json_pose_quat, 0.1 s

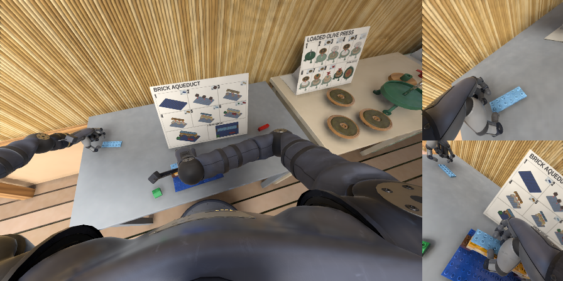R 339 80 817, -2 10 -99, 99 17 -1, 16, tips 17 25 107, 18 67 108, 6 46 63, -10 42 56, -22 42 51. L 534 486 763, -3 -24 -97, -99 14 0, 27, tips 16 -18 106, 16 -76 108, 6 -44 74, -10 -40 66, -22 -39 60. Base. Head -8 60. Camera 116 -9 1386, 50 -7 -87, -14 -99 0
{"right": {"position": [0.339, 0.080, 0.817], "rotation": [0.041, -0.644, -0.763, -0.031], "gripper": 0.016, "thumb": [0.017, 0.025, 0.107], "index": [0.018, 0.067, 0.108], "middle": [0.006, 0.046, 0.063], "ring": [-0.010, 0.042, 0.056], "little": [-0.022, 0.042, 0.051]}, "left": {"position": [0.534, 0.486, 0.763], "rotation": [0.092, 0.652, -0.748, 0.080], "gripper": 0.027, "thumb": [0.016, -0.018, 0.106], "index": [0.016, -0.076, 0.108], "middle": [0.006, -0.044, 0.074], "ring": [-0.010, -0.040, 0.066], "little": [-0.022, -0.039, 0.060]}, "base": [0.000, 0.000, 0.000], "head": [-0.139, 1.047]}

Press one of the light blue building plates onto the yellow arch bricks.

{"right": {"position": [0.340, 0.079, 0.811], "rotation": [0.042, -0.645, -0.763, -0.032], "gripper": 0.001, "thumb": [0.017, 0.032, 0.104], "index": [0.019, 0.058, 0.104], "middle": [0.006, 0.045, 0.063], "ring": [-0.010, 0.042, 0.057], "little": [-0.021, 0.042, 0.051]}, "left": {"thumb": [0.016, -0.018, 0.107], "little": [-0.021, -0.039, 0.059]}, "head": [-0.139, 1.046]}
